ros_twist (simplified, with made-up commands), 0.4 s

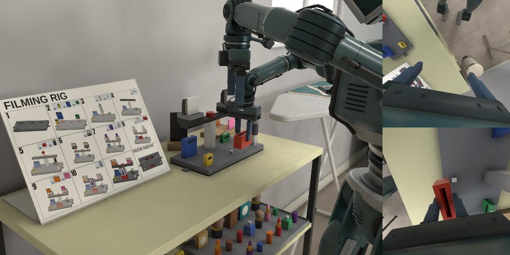R 310 -385 88, 0 1 -100, 80 -60 0, 31. L 416 -12 324, 0 0 -100, 0 100 0, 110. Base. Camera 597 971 534, -7 -96 -29, -100 7 1

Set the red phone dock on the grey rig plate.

right_twist: {linear: {x: 0.085, y: 0.011, z: -0.022}, angular: {x: 0.00, y: 0.01, z: -0.26}}
right_gripper: {position: 0.027}
left_twist: {linear: {x: 0.000, y: 0.000, z: 0.000}, angular: {x: 0.00, y: 0.00, z: 0.00}}
left_gripper: {position: 0.110}
cmd_vel: {linear: {x: 0.000, y: 0.000}, angular: {z: 0.000}}
